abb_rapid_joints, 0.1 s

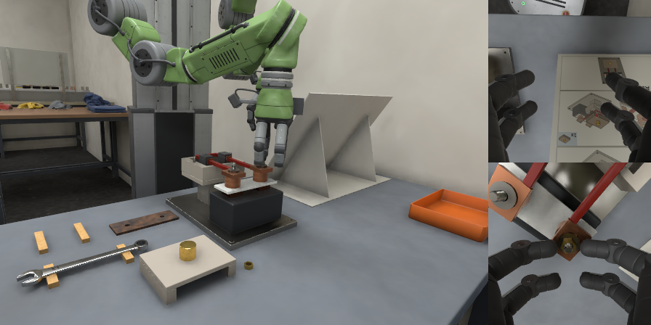R joints -33 10 27 72 126 140 17, 468 53 122, 0 0 -100, -79 61 0, 20, tips 19 -18 130, 18 18 131, -18 17 131, -18 -17 130. L joints -6 -62 61 114 121 147 48, 259 180 169, 0 0 -100, -20 98 0, 71, tips 18 44 147, 18 -43 146, -18 -44 147, -18 44 146. Torso joints 821. Base. Camera 948 -262 271, -86 45 -25, 46 89 5
T_ROB_R: MoveAbsJ [-32.8,10.1,27.1,71.6,126.5,139.6,16.9], vmax, fine, tool0;
T_ROB_R: g_MoveTo 19.5;
T_ROB_R: Set_thumb [18.8,-18.0,130.2];
T_ROB_R: Set_index [18.4,17.5,130.6];
T_ROB_R: Set_middle [-18.4,17.4,130.7];
T_ROB_R: Set_ring [-18.4,-16.8,130.1];
T_ROB_L: MoveAbsJ [-5.7,-62.3,60.8,113.5,121.1,146.7,48.4], vmax, fine, tool0;
T_ROB_L: g_MoveTo 71.3;
T_ROB_L: Set_thumb [18.4,43.8,146.6];
T_ROB_L: Set_index [18.4,-43.5,146.5];
T_ROB_L: Set_middle [-18.4,-43.8,146.5];
T_ROB_L: Set_ring [-18.4,43.6,146.5];
Set_torso [821.1];
Set_base [0.0,0.0,0.0];

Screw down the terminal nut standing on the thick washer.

T_ROB_R: MoveAbsJ [-33.7,7.3,31.6,69.3,127.2,138.5,-10.4], vmax, fine, tool0;
T_ROB_R: g_MoveTo 19.7;
T_ROB_R: Set_thumb [18.8,-17.9,130.2];
T_ROB_R: Set_index [18.4,18.1,130.5];
T_ROB_R: Set_middle [-18.4,16.9,130.4];
T_ROB_R: Set_ring [-18.4,-16.7,129.8];
T_ROB_L: g_MoveTo 72.0;
T_ROB_L: Set_thumb [18.4,44.0,146.6];
T_ROB_L: Set_index [18.4,-43.7,146.5];
T_ROB_L: Set_middle [-18.4,-43.6,146.5];
T_ROB_L: Set_ring [-18.4,43.9,146.5];
Set_base [0.1,0.0,0.0];
